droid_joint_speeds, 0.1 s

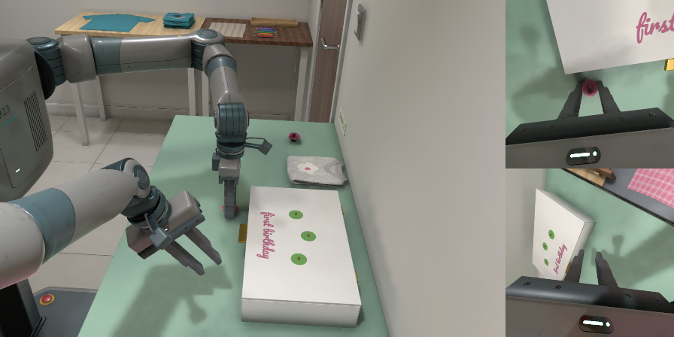R joints 116 55 -123 137 -118 54 -18, 546 -202 110, 47 25 -85, -81 -27 -53, 29. L joints 91 28 -100 106 88 -80 78, 566 92 19, 0 0 -100, 0 -100 0, 38. Torso joints 599. Base. Camera 639 -818 723, -2 84 -54, 100 4 4

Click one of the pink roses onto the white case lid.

[0.00, 0.00, 0.00, 0.00, 0.00, 0.00, 0.00, 0.78, 0.01, 0.01, 0.01, 0.01, 0.00, -0.01, 0.01, 0.73, 0.000, 0.000, 0.000, 0.00]
